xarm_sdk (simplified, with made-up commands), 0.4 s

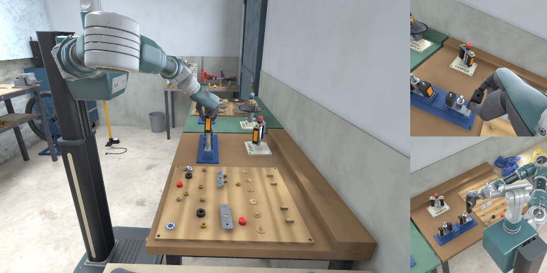R 456 -28 167, -3 32 -95, 100 4 -2, 9, tips 17 30 124, 15 63 126, 7 45 63, -10 43 56, -22 42 51. Base. Camera 498 -869 440, -6 92 -38, 100 7 1
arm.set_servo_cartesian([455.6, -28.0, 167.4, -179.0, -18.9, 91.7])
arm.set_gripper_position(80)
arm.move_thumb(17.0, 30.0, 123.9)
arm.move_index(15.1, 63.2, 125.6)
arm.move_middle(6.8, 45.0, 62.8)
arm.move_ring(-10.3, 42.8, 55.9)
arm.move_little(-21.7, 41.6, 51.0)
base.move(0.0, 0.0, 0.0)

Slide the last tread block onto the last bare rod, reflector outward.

arm.set_servo_cartesian([455.5, -27.7, 154.8, -179.0, -18.9, 91.7])
arm.set_gripper_position(0)
arm.move_thumb(18.9, 49.9, 117.3)
arm.move_index(18.7, 43.5, 118.3)
arm.move_ring(-10.5, 43.1, 55.7)
arm.move_little(-21.3, 41.6, 51.0)
base.move(-0.1, -0.1, 0.0)
